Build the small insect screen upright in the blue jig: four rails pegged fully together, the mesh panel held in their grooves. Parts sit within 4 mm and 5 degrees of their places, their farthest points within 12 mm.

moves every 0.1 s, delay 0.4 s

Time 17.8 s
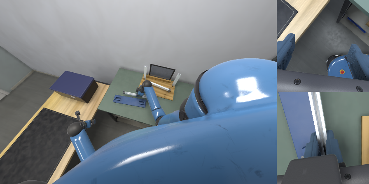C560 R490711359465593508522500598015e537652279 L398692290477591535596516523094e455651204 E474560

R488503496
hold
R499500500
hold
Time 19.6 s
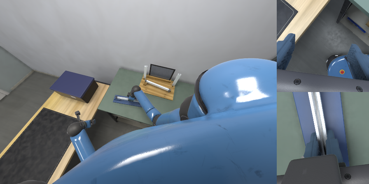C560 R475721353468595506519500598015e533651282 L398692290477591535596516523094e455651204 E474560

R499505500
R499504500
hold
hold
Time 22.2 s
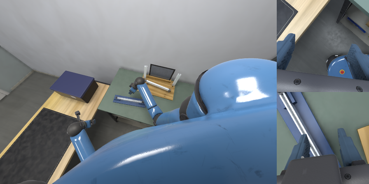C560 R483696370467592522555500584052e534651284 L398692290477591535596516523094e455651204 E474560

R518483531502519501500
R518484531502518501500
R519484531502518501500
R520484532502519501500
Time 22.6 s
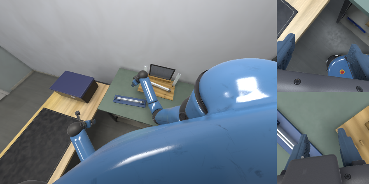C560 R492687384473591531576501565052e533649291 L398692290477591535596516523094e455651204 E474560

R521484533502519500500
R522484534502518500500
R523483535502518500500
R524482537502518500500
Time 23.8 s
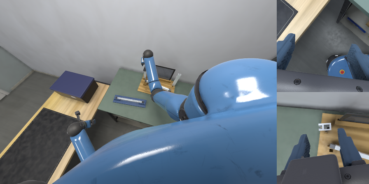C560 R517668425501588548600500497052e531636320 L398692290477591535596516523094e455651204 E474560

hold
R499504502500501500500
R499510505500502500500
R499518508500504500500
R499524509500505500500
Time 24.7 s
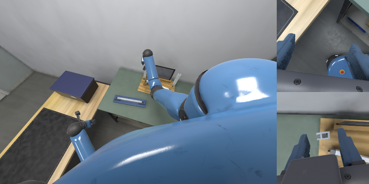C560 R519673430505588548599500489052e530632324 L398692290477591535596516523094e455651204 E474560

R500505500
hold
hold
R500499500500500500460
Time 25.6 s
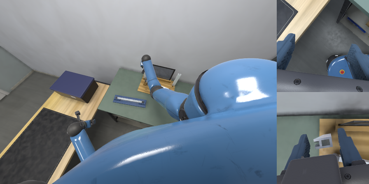C560 R518683431506587549599500487052e530632324 L398692290477591535596516523094e455651204 E474560

R500498500
R500494500
R500487500
R498476498
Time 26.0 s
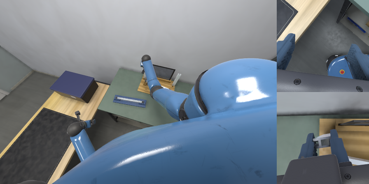C560 R518684431506587549599500487027e530632324 L398692290477591535596516523094e455651204 E474560

R495467495
R488464485
R481466475500501500500
R479473465
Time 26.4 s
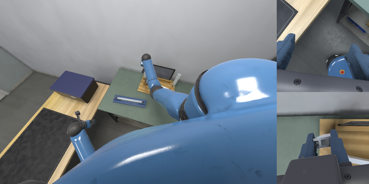C560 R518678431506587549599500487027e530632324 L398692290477591535596516523094e455651204 E474560

R480480458499501500500
R484487452499501500500
R489490449
R494494448500501500500
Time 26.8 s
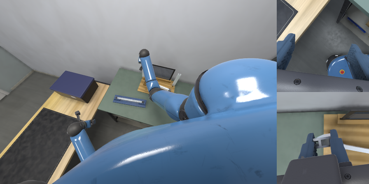C560 R511663421507587549599500486027e527636318 L398692290477591535596516523094e455651204 E474560

R497497447
R500499446499502500500
R503500447
R505502447500501500500
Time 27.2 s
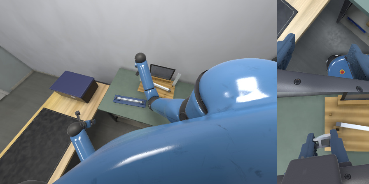C560 R506659399507587548599500485027e527644304 L398692290477591535596516523094e455651204 E474560

R506503447500501500500
R507504448
R507505451
R506506458500501499500
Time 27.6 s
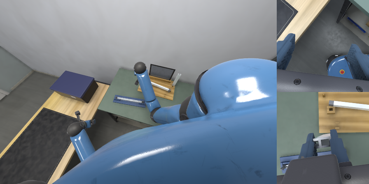C560 R506658379508587548599501483027e530649292 L398692290477591535596516523094e455651204 E474560

R504506467
R501506478
R500506488
R500504495
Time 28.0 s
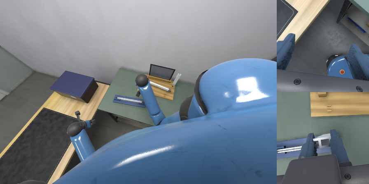C560 R509660355509587548598500482027e540653270 L398692290477591535596516523094e455651204 E474560

hold
R500500500
hold
R500501500
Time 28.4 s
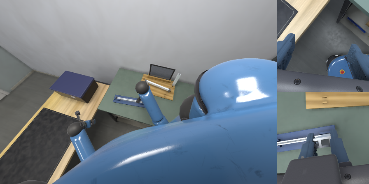C560 R509662349509587548598500482027e543653265 L398692290477591535596516523094e455651204 E474560

R500505500500500501500
R500511500
R500513500
R501513499
R500512499
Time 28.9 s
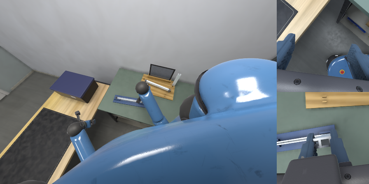C560 R509663349509587548598500482027e544653265 L398692290477591535596516523094e455651204 E474560

R500511500
R500512500
R500515500
R500517500
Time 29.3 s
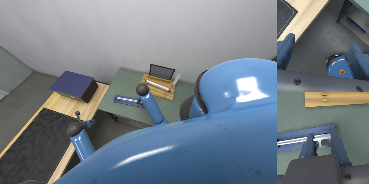C560 R509669349509587548598501482027e546652261 L398692290477591535596516523094e455651204 E474560

R501518501
R501516501
R500513500
R501514500
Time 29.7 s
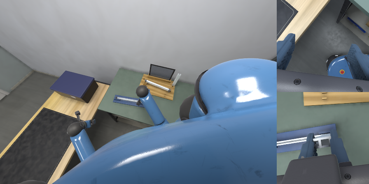C560 R509673349508587548598501482027e547652260 L398692290477591535596516523094e455651204 E474560

R501513501
R501508503
R501502503
R501500502
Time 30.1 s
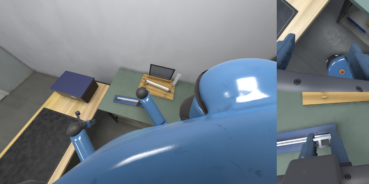C560 R509677349509587549598501482027e548652260 L398692291477591535596515523094e455651206 E474560

hold
hold
hold
R501500499500500500525
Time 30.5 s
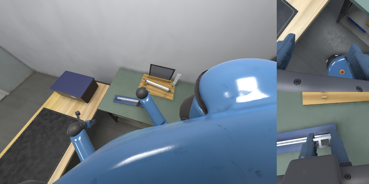C560 R509676349508587548598501482027e548652259 L398692290477591535596516523094e455651204 E474560

hold
hold
hold
hold
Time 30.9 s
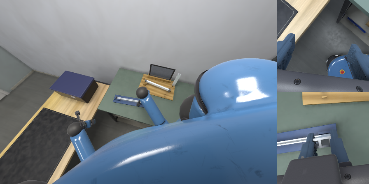C560 R509677349508587548598501482027e548652259 L398692290477591535596516523094e455651205 E474560

R499500500
R499497500
R500491500
R501480501500498500500
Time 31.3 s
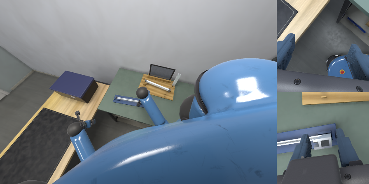C560 R509677348508587548598501482052e548652258 L398692290477591535596516523094e455651204 E474560

R501467502500496500500
R503462507499493500480
R507463516499489500500
R513470527499485500500
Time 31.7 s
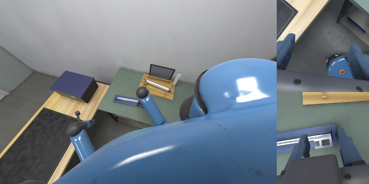C560 R509675349508587548598501482052e547652259 L398692290477591535596516523094e455651204 E474560

R518480537498482499500
R521489541498481499500
R522495540499481499500
R522500538499481499500
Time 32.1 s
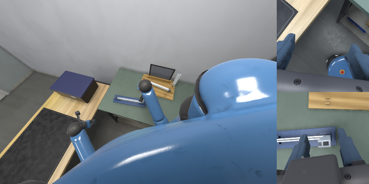C560 R511660352503588548600501493052e542653267 L398692290477591535596516523094e455651204 E474560

R520502535499481499500
R519504532499482498500
R519506531499482498500
R520506532499481498500
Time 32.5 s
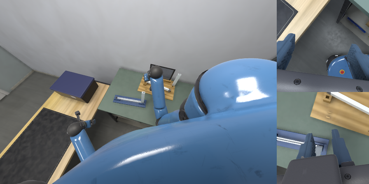C560 R521654371489589544597500525032e539651285 L398692290477591535596516523094e455651204 E474560

R520507532499481498500
R521508531499481498500
R522508531500481499500
R523508533500481498500
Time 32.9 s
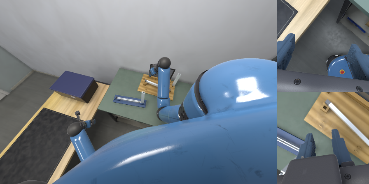C560 R528656384480590538588499548032e541648296 L398692290477591535596516523094e455651204 E474560

R524509534500481498500
R525509536500481498500
R528510538500482498500
R527509536500484498500
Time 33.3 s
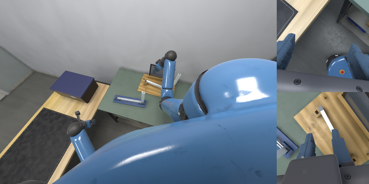C560 R537659398472591529570499571032e546642310 L398692290477591535596516523094e455651204 E474560

R525507531500486498500
R518505523501490498500
R512503514501494498500
R506502507501497498500
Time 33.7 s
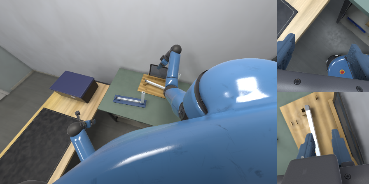C560 R550664416466592519544498590032e555626331 L398692290477591535596516523094e455651204 E474560

hold
R499500500500500500500
hold
hold
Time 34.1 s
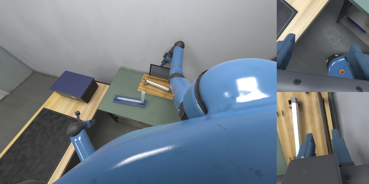C560 R557666424466593514531497595032e558617338 L397692290477591535596516523094e455651204 E474560

R501505500
R501510500
R500518500500501499500
R500525500
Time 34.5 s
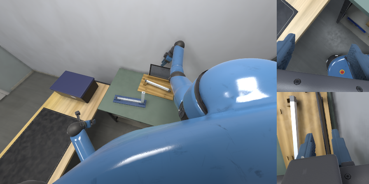C560 R558667425466593514530497595032e559616339 L398692290477591535596516523094e455651204 E474560

R500528499
R500525500501500500500
R500518500
R501510499
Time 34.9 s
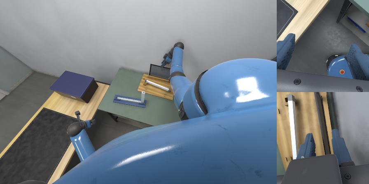C560 R558671425467593514531497595032e559616339 L398692290477591535596516523094e455651204 E474560

R501504500
hold
hold
R499500499500500500468
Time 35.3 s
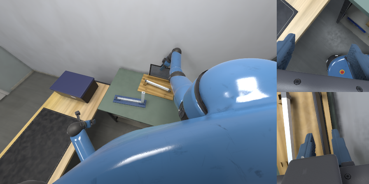C560 R558682425467593515531496595032e559615339 L398692290477591535596516523094e455651204 E474560

hold
hold
hold
hold
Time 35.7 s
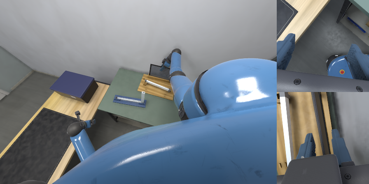C560 R558683425467593515531496595032e559615339 L398692290477591535596516523094e455651204 E474560

hold
hold
R500499500
R500498500
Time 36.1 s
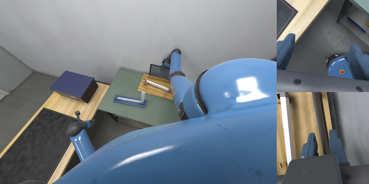C560 R558683425467593515531496595010e559615339 L398692290477591535596516523094e455651204 E474560

R500494500
R500487500
R500476500
R499466498
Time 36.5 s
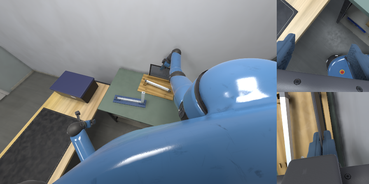C560 R558683425467593515531496595006e559615339 L398692290477591535596516523094e455651204 E474560

R493464493
R484467487500499501500
R473472481501499502500
R464477476501499502500
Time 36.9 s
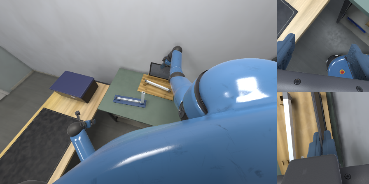C560 R558675425467593515531496595006e558616338 L398692290477591535596516523094e455651204 E474560

R457483474500499502500
R455488474500498503500
R453492475501498503500
R452493476501498503500
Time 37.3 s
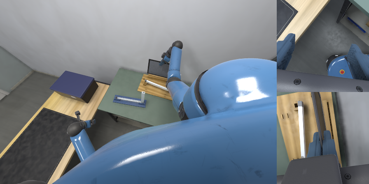C560 R547661417465592516530495595006e553626331 L398692290477591535596516523094e455651204 E474560

R453495476500498503500
R453496475500498504500
R453496475500498504500
R453496474500498504500
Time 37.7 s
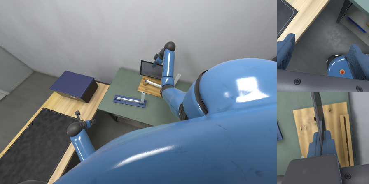C560 R527656406462591517528494596006e545634323 L398692290477591535596516523094e455651204 E474560

R454497473500498503500
R455497472500498503500
R457498470500498504500
R458498468499497504500
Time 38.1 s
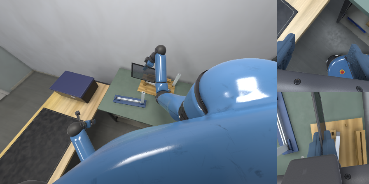C560 R506655395457589516526496596006e537639315 L398692290477591535596516523094e455651204 E474560

R460498465499497504500
R463498463499498503500
R468499460499498503500
R473499459499498503500
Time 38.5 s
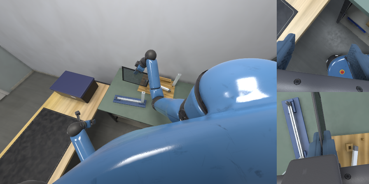C560 R489654384453587515524497597006e533642309 L398692290477591535596516523094e455651204 E474560

R481500463499498502500
R489501469500498502500
R495503479
R500503488499499501500
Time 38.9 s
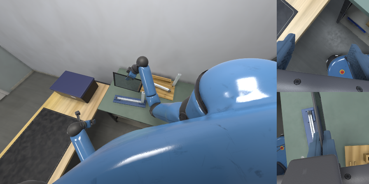C560 R472653365448585512521499598006e529647296 L398692290477591535596516523094e456651204 E474560

R501502495
R501500499
hold
hold
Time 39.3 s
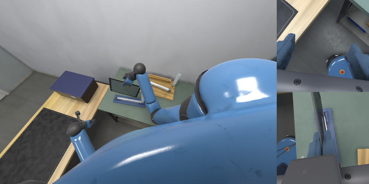C560 R469654355447584511519500598006e530649290 L398692290477591535596516523094e455651204 E474560

R504502499
R508506498
R509510498501501500500
R507512499501501499500
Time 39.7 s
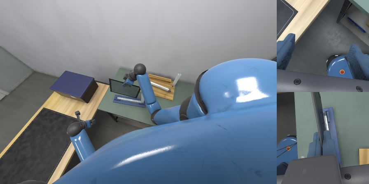C560 R469655355446584510518500598006e531650289 L398692290477591535596516523094e455651204 E474560

R504513499499500497500
R501514499499500495500
R499515500499500492500
R498516500498500490500
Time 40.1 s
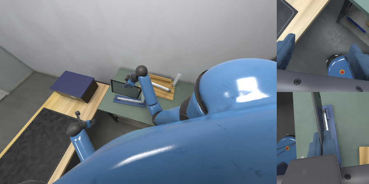C560 R472659354447584511519499598006e533651286 L398692290477591535596516523094e455651204 E474560

R498517500498500490500
R499519499498500491500
R500520499499500495500
R500520499500500498500
